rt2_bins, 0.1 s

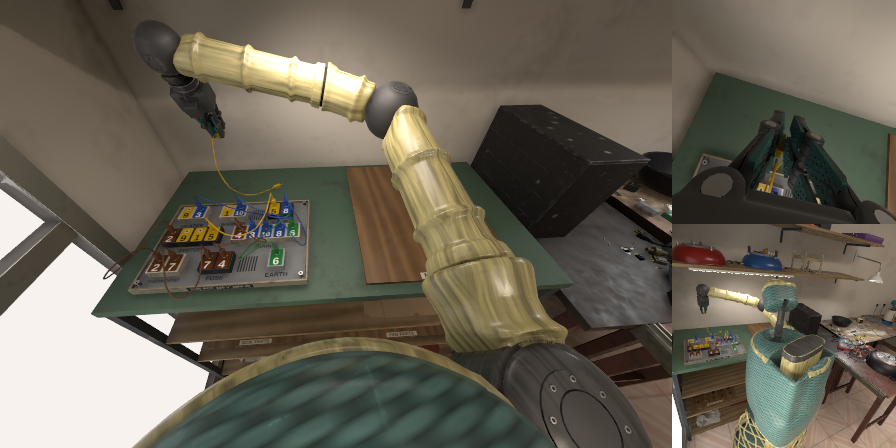R 881 45 243, 46 -14 -87, -30 -95 0, 11. Base. Head -22 46. Camera 125 -31 524, 64 -26 -72, -38 -93 0

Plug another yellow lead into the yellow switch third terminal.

0 111 134 120 135 148 128 255 128 128 128 128 128
